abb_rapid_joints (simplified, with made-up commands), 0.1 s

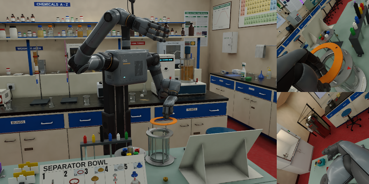R joints 61 70 -14 83 -89 66 -90, 646 -205 794, 36 91 -23, 84 -42 -35, 96, tips 17 -13 122, 29 106 123, 6 107 125, -18 107 121. L joints -2 24 -29 132 35 -79 -20, 412 59 265, 3 -4 -100, -45 89 -5, 19, tips 16 -29 123, 25 -64 125, 6 -64 124, -13 -42 57. Torso joints 829. Base. Camera 1495 -996 730, -78 59 -20, 61 79 -2
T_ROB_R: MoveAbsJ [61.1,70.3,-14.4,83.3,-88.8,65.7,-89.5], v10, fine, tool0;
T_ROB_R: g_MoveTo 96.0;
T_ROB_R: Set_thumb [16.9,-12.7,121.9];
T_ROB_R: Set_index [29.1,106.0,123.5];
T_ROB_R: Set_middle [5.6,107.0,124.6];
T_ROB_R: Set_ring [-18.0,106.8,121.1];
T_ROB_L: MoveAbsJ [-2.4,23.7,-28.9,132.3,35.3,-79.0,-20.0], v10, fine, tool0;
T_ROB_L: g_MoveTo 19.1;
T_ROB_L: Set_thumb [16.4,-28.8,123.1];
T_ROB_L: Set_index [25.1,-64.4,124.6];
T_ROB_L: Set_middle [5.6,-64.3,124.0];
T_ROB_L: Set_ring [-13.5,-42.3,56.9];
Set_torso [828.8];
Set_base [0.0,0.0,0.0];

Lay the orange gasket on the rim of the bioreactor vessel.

T_ROB_R: MoveAbsJ [61.1,70.2,-14.4,83.4,-88.9,65.7,-89.4], v10, fine, tool0;
T_ROB_L: MoveAbsJ [-2.5,23.0,-32.4,129.4,34.3,-75.9,-21.7], v300, fine, tool0;
T_ROB_L: g_MoveTo 4.2;
T_ROB_L: Set_thumb [19.0,-47.9,117.1];
T_ROB_L: Set_index [24.2,-54.5,121.5];
T_ROB_L: Set_middle [5.6,-54.6,120.1];
T_ROB_L: Set_ring [-13.3,-41.5,57.6];
